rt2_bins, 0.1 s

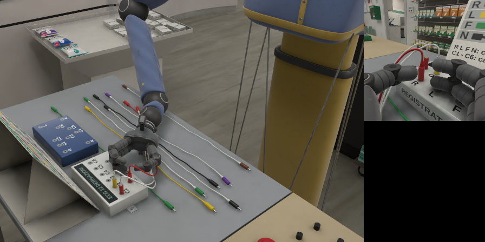R 770 -104 75, 84 54 -3, 54 -84 0, 20, tips 0 -22 158, 15 21 160, -15 21 160. Base. Camera 1382 606 836, -64 -55 -54, -67 75 3

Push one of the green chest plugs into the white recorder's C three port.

0 126 126 138 124 134 128 222 128 129 128 128 128 128 128 128 128 128 128 128
